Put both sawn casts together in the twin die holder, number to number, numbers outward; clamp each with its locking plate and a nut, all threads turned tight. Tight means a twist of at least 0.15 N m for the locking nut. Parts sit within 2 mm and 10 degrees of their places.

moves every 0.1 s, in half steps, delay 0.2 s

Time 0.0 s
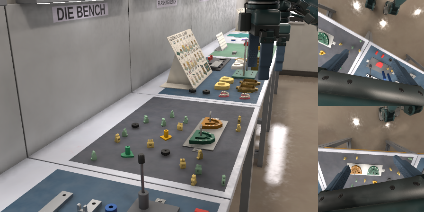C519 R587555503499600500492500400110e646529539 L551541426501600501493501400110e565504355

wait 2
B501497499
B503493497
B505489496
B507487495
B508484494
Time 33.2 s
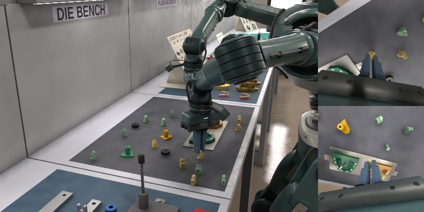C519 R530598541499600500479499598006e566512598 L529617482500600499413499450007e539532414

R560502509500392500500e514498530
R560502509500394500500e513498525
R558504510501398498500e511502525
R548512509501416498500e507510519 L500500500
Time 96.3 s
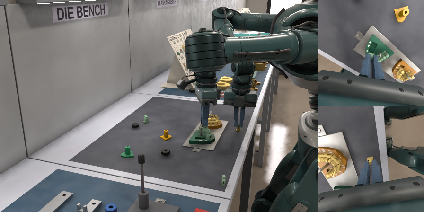C519 R570616533499600501594501467007e563528599 L535605508499600500491500600006e525532436

L500502500
L500510500
L500518500
L500526500
L500526500
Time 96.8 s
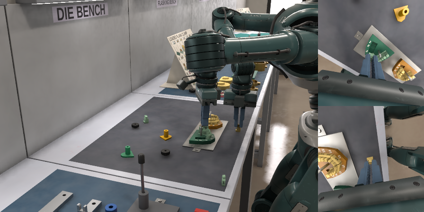C519 R570616533500600501594501467007e563528599 L535605508499600500491500600006e525533436

L501522498
L502518501
L502512501
L502508501
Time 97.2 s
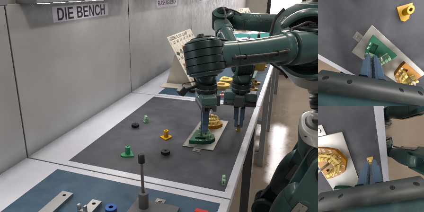C519 R570616533500600501594501467007e563528599 L535610508499600500491500600006e524535437

L500508500
L500508500
L500506500
L500504500
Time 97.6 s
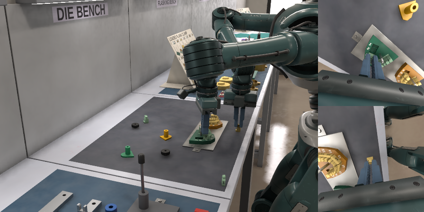C519 R570616533500600501594501467007e563528599 L535613508499600500491500600006e524536437

hold
hold
L500500500500500500510
L500500500500500500507
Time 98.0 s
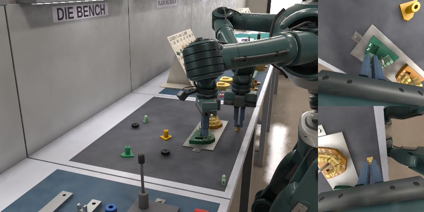C519 R570616533500600501594501467007e563528599 L536614508499600500491500600006e524537437

hold
hold
hold
L500490500
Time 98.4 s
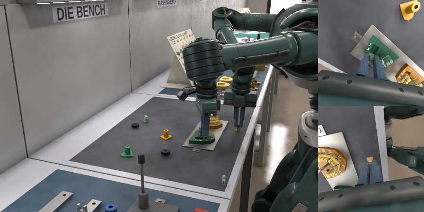C519 R570616533500600501594501467007e563528599 L536614508499600500491500600013e524537437

L500476500
R500492500 L500458500
R497478501500504500500 L500444500500500500509
R486456504500518500500 L493448508500492500500
